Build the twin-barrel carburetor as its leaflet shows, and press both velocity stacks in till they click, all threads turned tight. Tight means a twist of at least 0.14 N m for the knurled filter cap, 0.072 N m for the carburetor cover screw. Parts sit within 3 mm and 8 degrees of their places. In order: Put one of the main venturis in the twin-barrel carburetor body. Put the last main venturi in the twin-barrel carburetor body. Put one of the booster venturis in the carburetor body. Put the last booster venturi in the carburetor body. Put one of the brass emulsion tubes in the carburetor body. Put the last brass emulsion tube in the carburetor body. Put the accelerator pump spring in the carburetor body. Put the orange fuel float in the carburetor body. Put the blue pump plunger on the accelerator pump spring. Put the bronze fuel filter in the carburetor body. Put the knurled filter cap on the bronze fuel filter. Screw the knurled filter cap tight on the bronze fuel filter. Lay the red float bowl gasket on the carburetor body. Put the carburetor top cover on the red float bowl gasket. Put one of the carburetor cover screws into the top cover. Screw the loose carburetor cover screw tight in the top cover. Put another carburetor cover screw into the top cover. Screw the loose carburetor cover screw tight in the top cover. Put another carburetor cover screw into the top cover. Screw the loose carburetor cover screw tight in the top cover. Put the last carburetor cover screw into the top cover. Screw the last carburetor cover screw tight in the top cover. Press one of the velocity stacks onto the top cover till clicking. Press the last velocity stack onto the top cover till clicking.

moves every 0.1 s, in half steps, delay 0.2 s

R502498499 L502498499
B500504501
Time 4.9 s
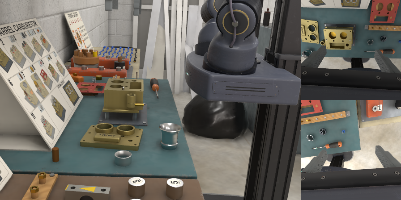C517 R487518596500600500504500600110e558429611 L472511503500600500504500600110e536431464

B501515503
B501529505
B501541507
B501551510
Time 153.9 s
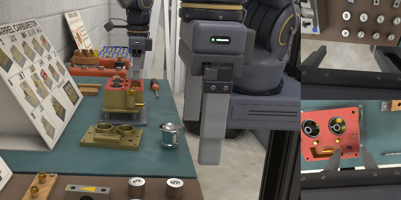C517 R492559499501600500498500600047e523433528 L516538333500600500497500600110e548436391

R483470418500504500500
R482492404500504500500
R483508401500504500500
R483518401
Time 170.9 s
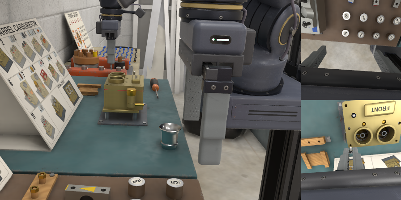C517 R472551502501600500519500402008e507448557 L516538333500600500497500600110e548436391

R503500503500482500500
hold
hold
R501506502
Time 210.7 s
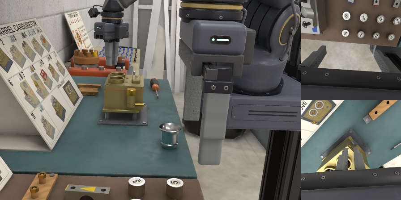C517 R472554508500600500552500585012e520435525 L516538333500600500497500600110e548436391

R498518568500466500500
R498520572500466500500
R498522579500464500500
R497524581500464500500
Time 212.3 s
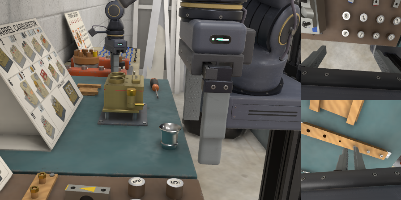C517 R468573564500600500452500588012e510449564 L516538334500600500497500600110e548436391

hold
hold
hold
hold
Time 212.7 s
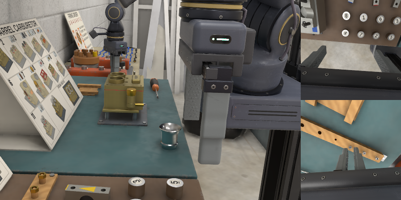C517 R468574566500600500448500585012e510449564 L516538334500600500497500600110e548436391

R502500499
hold
hold
R502498499
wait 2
R503514501500500500509
R503530501
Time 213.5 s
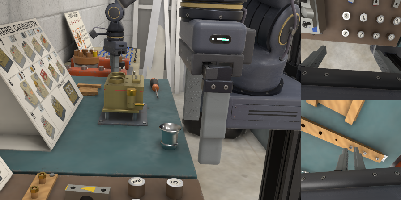C517 R468574565500600500448500585012e510449564 L516538334500600500497500600110e548436391

R503530501
R503522501
R503510501
hold
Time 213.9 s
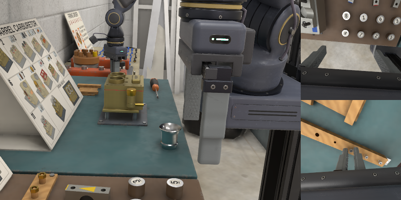C517 R468580565500600500448500585022e506453564 L516538334500600500497500600110e548436391

hold
R501500502
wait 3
R502498499500502500479
hold
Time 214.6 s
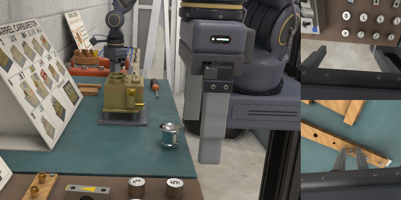C517 R468581566500600500448500585021e506453565 L516538334500600500497500600110e548436391

hold
hold
hold
hold
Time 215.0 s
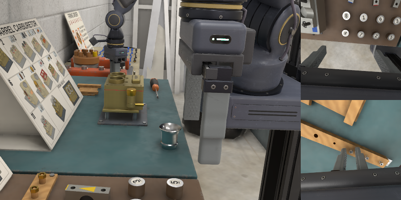C517 R468580565500600500448500586009e506453564 L516538334500600500497500600110e548436391

R501490502
R501472502
R504462494500492500500
R507464486500482500500
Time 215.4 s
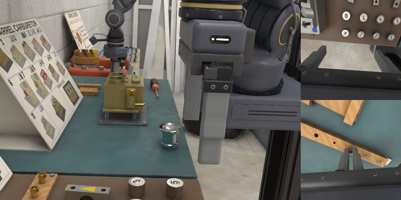C517 R468578566500600500448500586008e508451564 L516538334500600500497500600110e548436391

R508472477500472500500
R510476468500466500500
R514476460500464500500
R517474447498464501500
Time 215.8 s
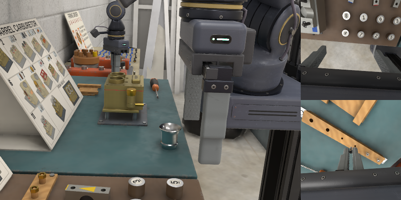C517 R470571561500600500433500574008e512447563 L516538334500600500497500600110e548436391

R519472442500464500500
R521468435500464500500
R524466427500464500500
R526466422500462500500
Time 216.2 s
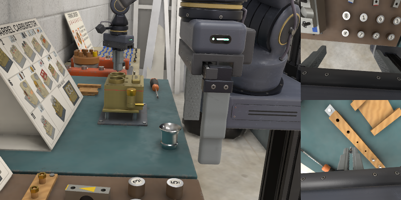C517 R473565548500600500415500553008e517442559 L516538334500600500497500600110e548436391

R526466418499462498500
R526464416499464498500
R527466413498464501500
R529468414498464501500
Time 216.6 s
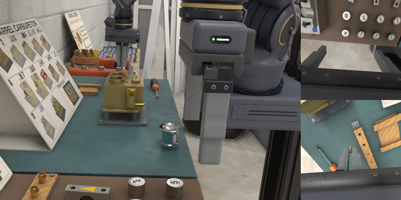C517 R479557529500600501403500526008e521437554 L516538334500600500497500600110e548436391

R529468412499464498500
R528468410499464498500
R527472413500464500500
R526474416498464501500
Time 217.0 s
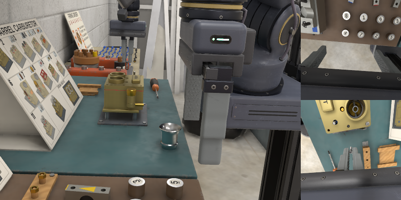C517 R485550510500600501400500499008e523435549 L516538333500600500497500600110e548436391

R525476420497464499500
R525480425499464498500
R524486427500462500500
R522490432498462501500
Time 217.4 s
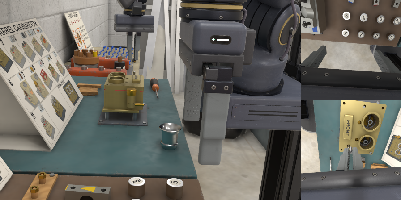C517 R490545492500600500404501471007e521435542 L516538333500600500497500600110e548436391

R519494442498464501500
R518498449500464500500
R515506457500466500500
R511512465498466501500
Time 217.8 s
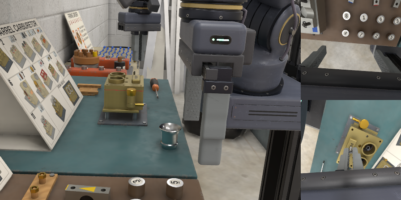C517 R494544478500600500417500445007e517437535 L516538333500600500497500600110e548436391

R510520476498474501500
R506524489500488500500
R503522497500472500500
R502512499500432500500
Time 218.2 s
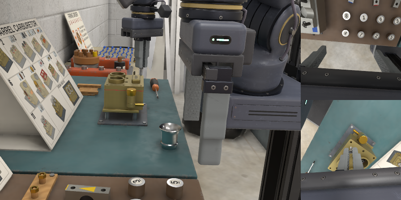C517 R496548472500600500428500430007e512439530 L516538333500600500497500600110e548436391

R503504501500402500500
R501500502498396501500
R502502504498394501500
R502502504500392500500
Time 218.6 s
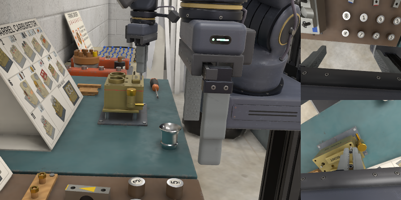C517 R496550471500600500485500401008e507443533 L516538333500600500497500600110e548436391

R503502501500392500500
R503502501500392500500
R501502502500414500500
R501500502500460500500
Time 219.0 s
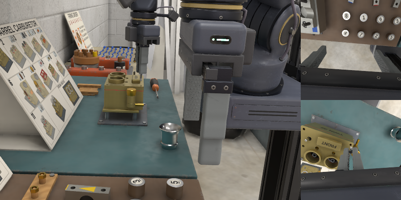C517 R496551471500600500563500422008e501449537 L516538333500600500497500600110e548436391

hold
hold
R503500501500500500500
R503502503
R504508505
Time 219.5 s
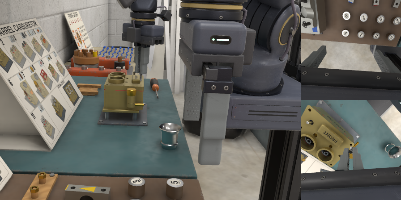C517 R496551471500600500575500434007e500450538 L516538333500600500497500600110e548436391

R504512505
R503512503
R501508502
hold
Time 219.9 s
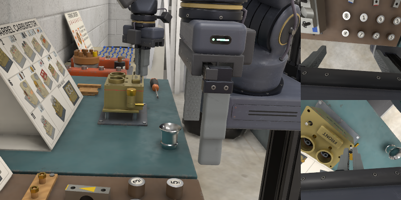C517 R496553472500600500576500434007e499451537 L516538333500600500497500600110e548436391

hold
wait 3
R503498503
hold
hold
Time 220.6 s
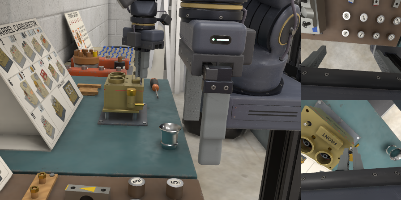C517 R496554472500600500576500434007e499451537 L516538333500600500497500600110e548436391

R501500502
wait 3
R501502502
R501504502
R503504501
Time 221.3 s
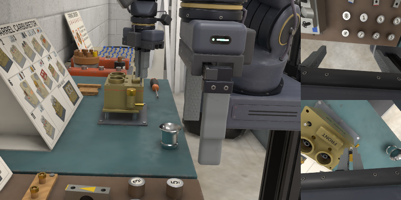C517 R496554472500600500576500434007e498452537 L516538333500600500497500600110e548436391

R503506501
R503506501
hold
hold
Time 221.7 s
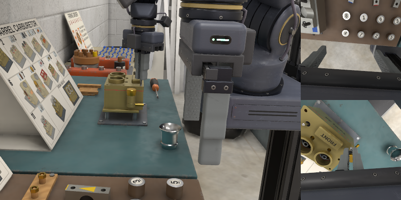C517 R496555472500600500575500434007e498452536 L516538333500600500497500600110e548436391

hold
R502506504
R502510504
R501508502
hold
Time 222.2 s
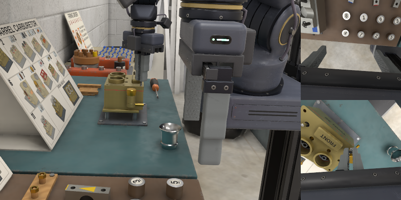C517 R496557472500600500575500434007e497453536 L516538333500600500497500600110e548436391

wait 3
R503500501
R503502501
R503504501
R501504502
